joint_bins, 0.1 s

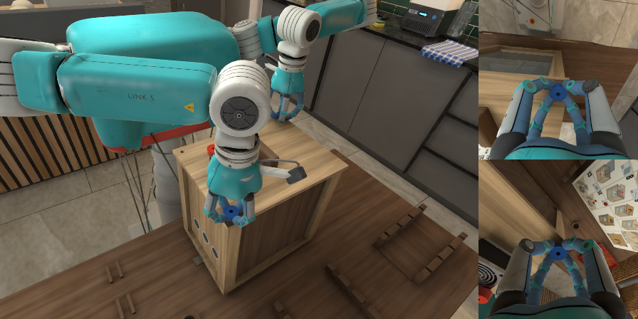R joints 111 30 -86 63 113 -91 139, 536 -63 283, 0 -1 -100, 9 -100 0, 19, tips 0 -16 122, 16 0 122, 0 17 122, -16 0 122. L joints 105 73 -74 130 -65 88 -139, 330 208 282, 1 -1 -100, -79 62 -1, 20, tips 0 17 122, 17 0 122, 0 -16 122, -16 0 122. Torso joints 377. Base. Camera 769 -221 650, -61 43 -66, 52 85 7

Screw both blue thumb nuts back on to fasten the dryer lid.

128 128 127 127 129 128 135 9 128 128 128 128 128 128 128 128 128 128 128 128 128 128 128 128 127 128 121 10 128 128 128 128 128 128 128 128 129 128 128 129 128 128 128 128
